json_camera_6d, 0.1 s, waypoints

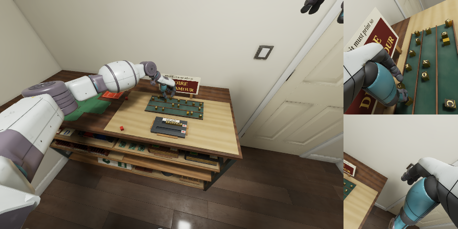R 395 -269 306, 0 68 74, 20 -72 66, 119, tips 21 -14 152, 30 130 154, 6 130 155. L -21 -138 875, 2 65 76, -94 27 -21, 11, tips 21 -36 153, 23 -80 155, 9 -54 93. Base. Head 12 47. Camera 626, 0 -68 -74
{"right": {"position": [0.395, -0.269, 0.306], "rotation": [-0.980, -0.147, 0.136, 0.200, -0.721, 0.663], "gripper": 0.119, "thumb": [0.021, -0.014, 0.152], "index": [0.030, 0.130, 0.154], "middle": [0.006, 0.130, 0.155]}, "left": {"position": [-0.021, -0.138, 0.875], "rotation": [0.348, 0.710, -0.613, -0.937, 0.275, -0.213], "gripper": 0.011, "thumb": [0.021, -0.036, 0.153], "index": [0.023, -0.080, 0.155], "middle": [0.009, -0.054, 0.093]}, "base": [0.000, 0.000, 0.000], "head": [0.203, 0.826]}

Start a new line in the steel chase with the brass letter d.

{"right": {"position": [0.395, -0.269, 0.306], "rotation": [-0.980, -0.148, 0.135, 0.200, -0.721, 0.663], "gripper": 0.119, "thumb": [0.021, -0.014, 0.152], "index": [0.030, 0.130, 0.154], "middle": [0.006, 0.130, 0.155]}, "left": {"position": [-0.021, -0.142, 0.881], "rotation": [0.314, 0.723, -0.615, -0.949, 0.250, -0.191], "gripper": 0.012, "thumb": [0.021, -0.036, 0.153], "index": [0.023, -0.079, 0.155], "middle": [0.009, -0.054, 0.092]}, "base": [0.000, -0.001, 0.000], "head": [0.203, 0.826]}
